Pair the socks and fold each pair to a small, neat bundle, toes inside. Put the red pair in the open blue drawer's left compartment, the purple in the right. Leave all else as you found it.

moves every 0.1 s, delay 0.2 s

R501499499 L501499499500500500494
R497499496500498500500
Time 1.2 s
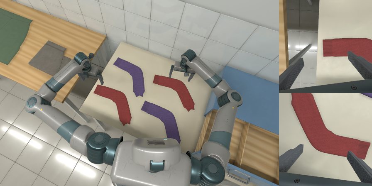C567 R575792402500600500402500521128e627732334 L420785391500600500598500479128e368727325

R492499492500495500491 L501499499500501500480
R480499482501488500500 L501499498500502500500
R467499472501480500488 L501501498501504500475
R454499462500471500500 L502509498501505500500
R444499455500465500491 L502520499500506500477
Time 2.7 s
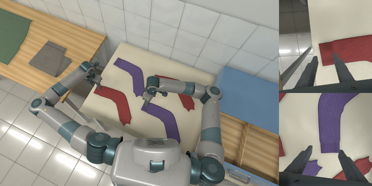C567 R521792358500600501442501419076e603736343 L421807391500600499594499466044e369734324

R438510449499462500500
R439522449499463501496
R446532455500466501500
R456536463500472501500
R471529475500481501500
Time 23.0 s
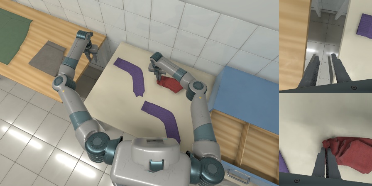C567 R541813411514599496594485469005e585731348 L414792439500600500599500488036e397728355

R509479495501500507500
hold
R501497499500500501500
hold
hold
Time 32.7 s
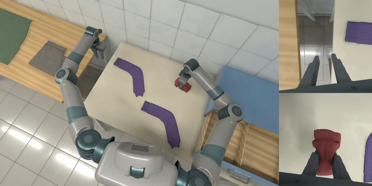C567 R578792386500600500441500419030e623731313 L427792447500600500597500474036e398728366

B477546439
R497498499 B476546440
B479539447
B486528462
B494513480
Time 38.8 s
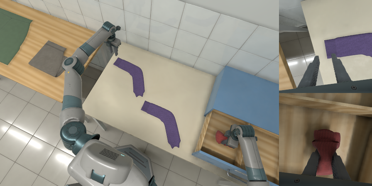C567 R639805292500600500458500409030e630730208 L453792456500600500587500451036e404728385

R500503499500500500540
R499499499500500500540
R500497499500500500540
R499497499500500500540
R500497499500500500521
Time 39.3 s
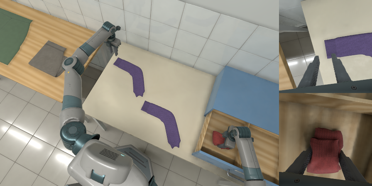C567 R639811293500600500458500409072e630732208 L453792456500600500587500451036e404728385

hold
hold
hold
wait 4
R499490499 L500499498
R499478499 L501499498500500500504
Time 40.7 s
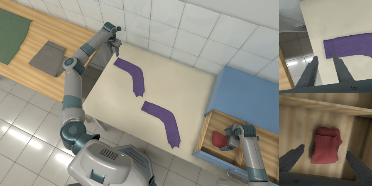C567 R639799293500600500458500409122e631728207 L454793455500600500587500451043e405728385

R474468516500497500494 L504535497
R457483526500495500500 L503523498
R445492534500494500494 L501512498
R436498540500493500500 L499503499
R433499543500493500494e494507558
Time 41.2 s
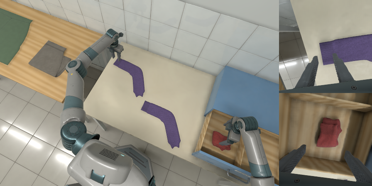C567 R629780299500600500462501407107e632722212 L456807454500600500587500451043e407734384

R431499543500492501500e491506562
R431499543500492501494e488504563
R430500542500492501500
R431499543500493500494
R431499543500493500500
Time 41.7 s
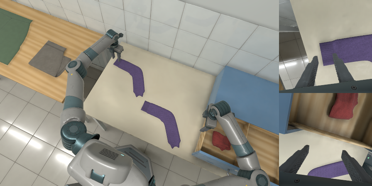C567 R599780318500600500473500404095e629724236 L456807454500600500587500451043e407735384

R431499543500493500494
R431499542501492501500
R431499543501492501494e463497564
R431499542501492500500e460492562
R432499543501493500494
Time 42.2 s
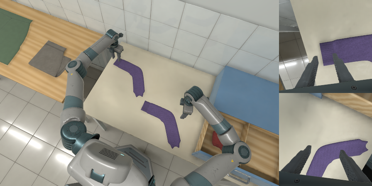C567 R569780337500600500484500401077e618727265 L456807454500600500587500451043e407735384

R432500542501492500500
R432503543501492501494
R432513542501492500500
R432525542501493500494
R432539542501493500500
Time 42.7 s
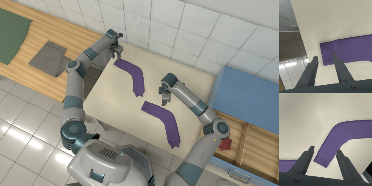C567 R539780357500600500496500400065e597724292 L456807454500600500587500451043e407735384

R434548542501493500496
R440552537501493500500
R450548531501494500500
R466536521e456514513
R480523513502498501500
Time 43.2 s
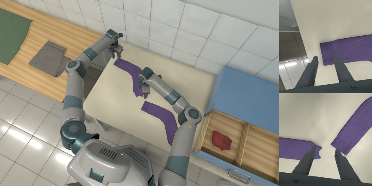C567 R510799375501600499507499400055e568732309 L456807454500600500587500451043e407735384

R492511506502499501500
hold
hold
R500499498
hold
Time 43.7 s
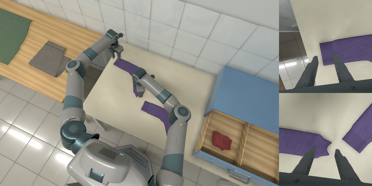C567 R503807380500600500510500400055e556736313 L456807454500600500587500451043e407735384

hold
hold
L501498498
R501499498 L502498497
hold
hold
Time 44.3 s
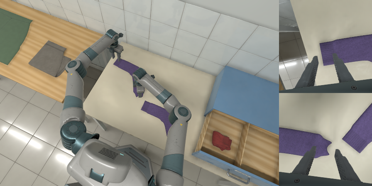C567 R503807379500600500510500400055e556736313 L456807454500600500587500451043e407735384

L500498498
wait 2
R501502499 L499501499
R501507499 L498506499500501500500
R501517499500501500500 L498517499
R501525499 L498525499
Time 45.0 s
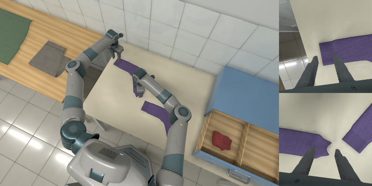C567 R503808379500600500510500400055e556736313 L456807454500600500587500451043e407735384

R500525499 L499525499
R500519500501500500491 L500518499501500500495
R500510502 L503509497
R500503505501500500481 L505503495501500500486
R500502508 L507502494
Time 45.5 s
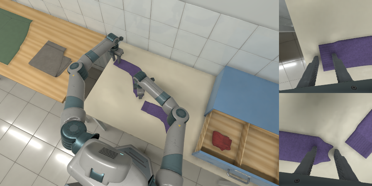C567 R503817380500600500509500400046e555741312 L456817454500600500587500450038e408739383

R499502510499500500490 L508502495500500500490
R500502511499500500490 L509502495500500500490
R500502510499500500490 L508502495500500500493
R500502507500500500490 L506502495500500501493
R501502504500500500495 L504502496500500501495
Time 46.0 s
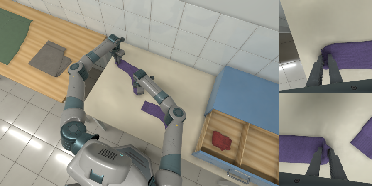C567 R502817384500600500509500400011e551741313 L459817452501600500587500450007e409740383

R501502502500500500495
R501502501 L502502497
R500502501 L502502497
R500501501 L502500497
R501492500 L501492497
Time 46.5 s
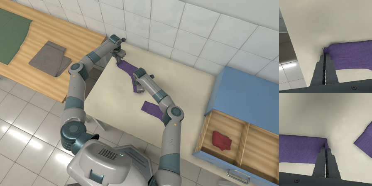C567 R502817386500600500509500400004e548740314 L460817452500600501587500450003e409740383

R501482500 L500482498e499490503
R501473499 L500472498
R500470498 L500468498
R500478497 L500477497
hold
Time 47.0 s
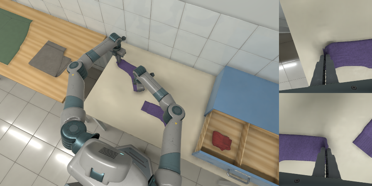C567 R503812387500600500509500400004e549738314 L460812452500600500587501450003e408738384

hold
hold
hold
hold
R500488498 L500488498
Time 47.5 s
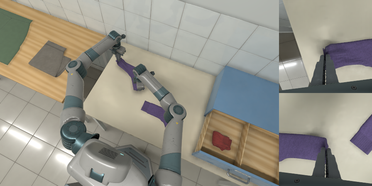C567 R502807386500600500509500400004e550735315 L460807451500600500587500450003e407735384

R502476497e503485503 L502477496
R507460491 L507461491
R515453482 L514452482
R526457468500499500500 L524456468
R536468456 L533467456499499500500
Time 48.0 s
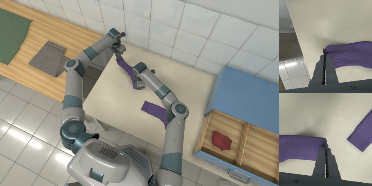C567 R503799385500600500509500400004e552731315 L461799450500600501587501450003e406733385

R545482448500498500500 L540483447e504501500
R549493443 L544493443499498500500
R550499440 L545498440
R550501439499499500500e560507457 L546500439499498499500
R551500439498498500500e558502454 L546500439499498499500
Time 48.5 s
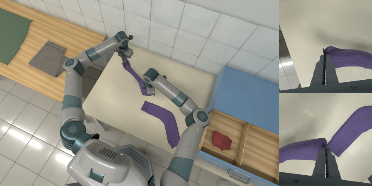C567 R521788366500600502511502401004e577728306 L477788431499600501587501451003e405730385

R551500439e554502451 L546500439
R551500439498498500500 L546500439499498500500
R550500439 L547499440e536507502
R550501439499498500500 L546500440e538500503
R550501440 L546499440500499500500e541496503
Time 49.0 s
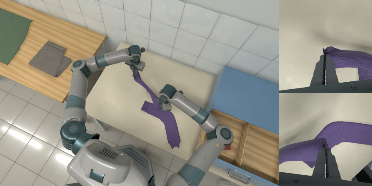C567 R540788343500600501513501401004e603730285 L495788407500600501589500454003e414735385

R551500440499498500500 L546499439499498500500e545496501
R550500440 L545499440e547494500
R547502444 L542501444e547495498
R541505449499499500500 L537504450500499499500e543502495
R528513460 L525512460
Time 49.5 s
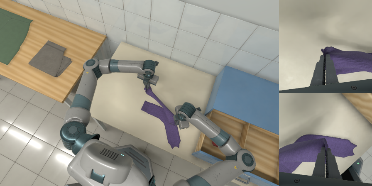C567 R565788315500600501515501401004e622729256 L517789379499600500590501456003e432734386

R514521469 L512521469
R496530476 L495530476
R483536479 L483537479
R474540480 L475540480
R472540480 L473540480
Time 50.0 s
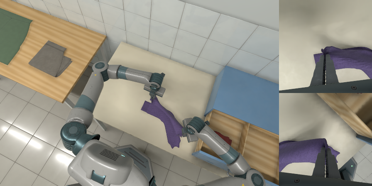C567 R573797299500600500516500401004e628732235 L525797363500600500590500456003e444738384

R476534482 L476535483
R481527485500499500519 L480527486500499500510
R489517487 L483516494500499500509
R495508486500500500540 L485508500500500500517
R501502483 L484502505
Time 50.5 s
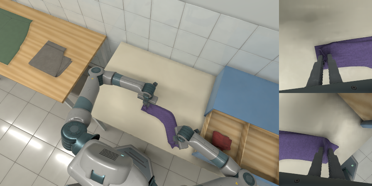C567 R564812291500600500517500401023e625743233 L515812356500600500590500457013e435749381

R503499482501500500513 L483499507500500500507
R502495487503500501500 L485490506
R501489495506500501500 L489482504e491487505
R501486504509500501500 L494476503
R501485508509500501500 L497476501
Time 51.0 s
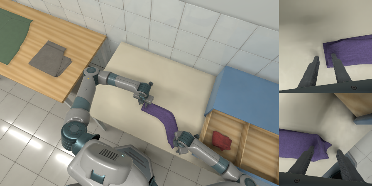C567 R564813285499600502517502401066e626744227 L508812358500600500590500457036e427749381

R500489507507500501500 L499483500
hold
hold
hold
hold
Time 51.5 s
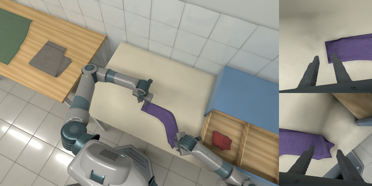C567 R564808288498599512516512402066e627741222 L508805359500600500590500457036e426744383

L499499499
R498500500
L498500500
hold
R499500500
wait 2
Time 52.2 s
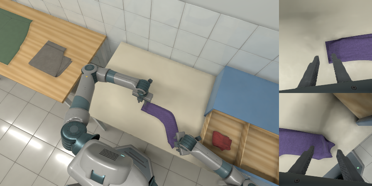C567 R564808288498599512516512402066e627741222 L507805359500600500590500457036e426744383

R499500499 L494492501
R499502498 L487484503
R498510498 L473473507
R498519498 L461468509
R499522498 L448471513
R499518500500499500493 L440479514
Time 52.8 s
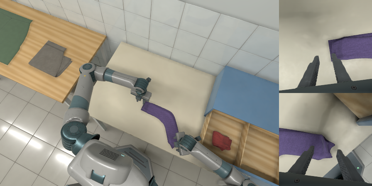C567 R564810288498599512516512402066e627742222 L503801360500600500590500457036e422742384

R499510503501500500500 L435488516
R498504507502500500485 L434494516
R498503510504500501500 L434498517
R497503513505500501485 L436500517
R497503514505500501500 L438500517
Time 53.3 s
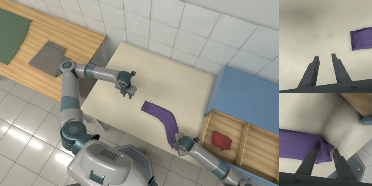C567 R564816288498599512517512402045e626746221 L478792366501600501590500457036e395733382

R497503513505500501490 L442500515
R497504513505500501490 L452499512
R498503512505500501490 L464499509
R498504510504500501490 L479499505
R499503507503500501493 L491499503500500501500
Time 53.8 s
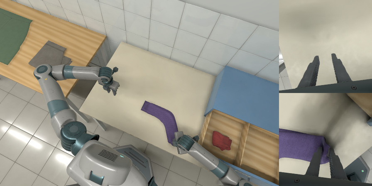C567 R563816292497599517517517403021e625746222 L452792373501600500590499457036e367725370

R499503505502500500494
hold
R499503502 L500499499
R499502502500500500500
R497496504498500500490
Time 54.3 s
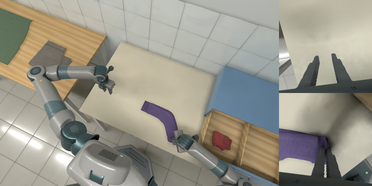C567 R562816295497598520517520403006e625747223 L447792375500600500590500457036e362723367

R496487508495500499500
R492471514490500498500
R489458519487500498500e496477563
R488457518487500498500
R491464514489500498500
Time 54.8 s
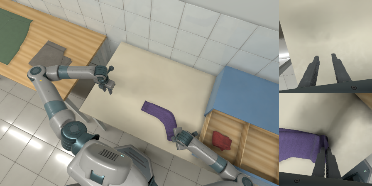C567 R561813298498599515517515403005e624746230 L447792375500600500590500457036e362723367

R495478508493500499500
hold
hold
hold
hold
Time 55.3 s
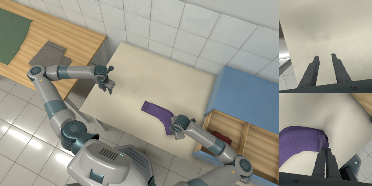C567 R557799304500600500517500401005e622738249 L447792375500600500590500457036e362723367

hold
hold
hold
R501500498
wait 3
R496493506498497499500
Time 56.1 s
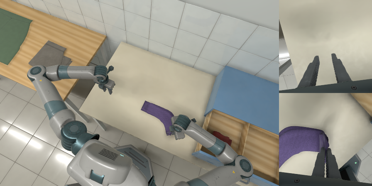C567 R558800304500600501517501401005e622738249 L447792375500600500590500457036e362723367

R491487514496493499500
R483481530494486498500
R477481543491480497500e472480567
R471487553490476496500e462470579 Le501497501
R469496558489474495500e452472580
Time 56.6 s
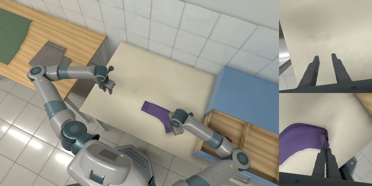C567 R554795311501600496527495404005e620736257 L447792375500600500590500457036e362723367

R469511559490473494500e444484574
R470524557491473494500e439486568
R475537551493476494500e440497556
R480541543496481494500e446505543
R487536529498487496500
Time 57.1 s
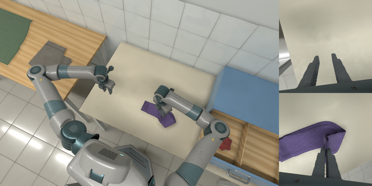C567 R541799336514597481560476424005e598727290 L447792375500600500590500457036e362722367

R491526517500492498521
R492513511500496499500
R489505511501498500528
R486499512
R483495512501499501500
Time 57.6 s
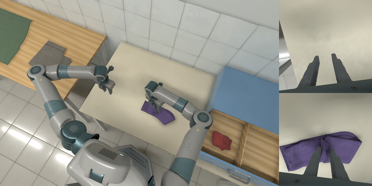C567 R535811347522595480570470435040e581729303 L447792375500600500590500457036e362722367

R477487512503494503500
R470480512505489506500
R463481513507483508500
R459488513507481510500
R464495511506484509500
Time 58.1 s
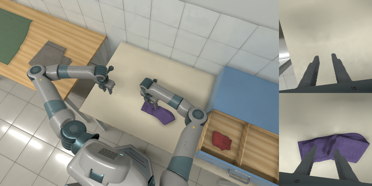C567 R525806353519597485577476441050e575728307 L447792375500600500590500457036e362722367

R474498508504488507500
R486499503
R494499500
hold
hold
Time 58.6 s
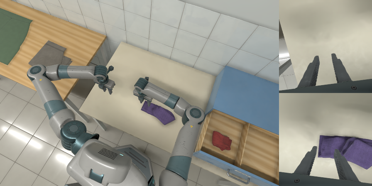C567 R513805357511599494589488456050e572728309 L447792375500600500590500457036e362722367

R501499499501500500500
hold
hold
R498506500
R497514501
R496525502
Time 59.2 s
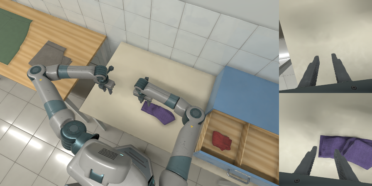C567 R513805357511599495589488456050e572728308 L447792375500600500590500457036e362722367

R498530501e492515500
R499526500
R500519499500500500493
R503510497500500499500
R506504496499500498485
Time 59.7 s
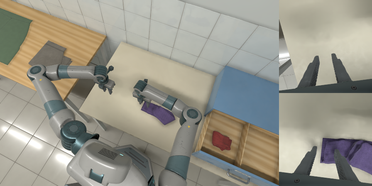C567 R512814358511599495589488456050e569733309 L447792375500600500590500457036e362722367

R509503494498500496500
R512503494498500495485
R514503493498500495500
R513503493498500495493
R512503494498500496492
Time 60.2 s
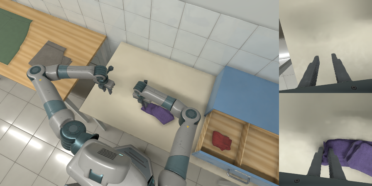C567 R513816358514599493589485456015e569734309 L446792375500600500590500457036e362722367

R506503496
R504503497
hold
R504503497
R505502496500500500500
